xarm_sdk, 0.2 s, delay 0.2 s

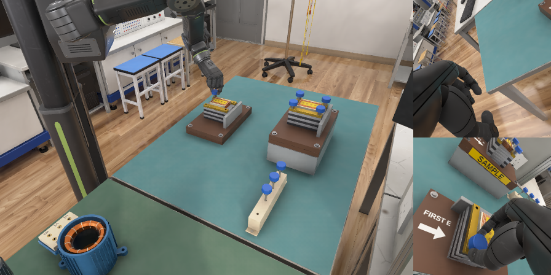R 476 -80 111, 0 -4 -100, 59 -81 3, 10, tips 12 24 104, 12 55 105, 5 38 53, -9 36 47, -18 35 42. L 453 289 181, 0 0 -100, -93 38 0, 16, tips 14 -20 90, 14 -59 92, 5 -36 62, -8 -34 55, -18 -33 50. Base. Camera 354 -1074 617, 7 81 -58, 99 -11 -3
right.set_servo_cartesian([476.2, -79.5, 111.5, 178.1, 1.6, 36.0])
right.set_gripper_position(105)
right.move_thumb(12.1, 24.0, 104.0)
right.move_index(12.5, 55.5, 105.1)
right.move_middle(5.4, 37.6, 52.5)
right.move_ring(-8.8, 36.2, 47.2)
right.move_little(-18.4, 35.2, 42.5)
left.set_servo_cartesian([453.4, 289.3, 181.0, -179.8, 0.0, -112.1])
left.set_gripper_position(166)
left.move_thumb(13.7, -19.5, 90.1)
left.move_index(14.0, -59.5, 91.7)
left.move_middle(5.5, -36.2, 62.0)
left.move_ring(-8.0, -33.9, 55.3)
left.move_little(-18.2, -33.2, 49.8)
base.move(0.0, 0.0, 0.0)

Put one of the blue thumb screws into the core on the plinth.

right.set_servo_cartesian([476.5, -79.3, 112.1, 178.1, 1.6, 35.9])
right.set_gripper_position(117)
right.move_thumb(12.0, 22.7, 104.1)
right.move_index(12.5, 56.8, 105.1)
right.move_ring(-9.0, 36.4, 47.2)
right.move_little(-18.1, 35.2, 42.4)
left.set_servo_cartesian([453.3, 289.4, 181.2, -179.7, 0.0, -112.1])
left.set_gripper_position(162)
left.move_thumb(13.8, -19.4, 90.1)
left.move_index(13.5, -58.8, 91.7)
left.move_middle(5.5, -36.2, 62.1)
left.move_ring(-8.0, -33.9, 55.4)
left.move_little(-17.9, -33.1, 49.2)
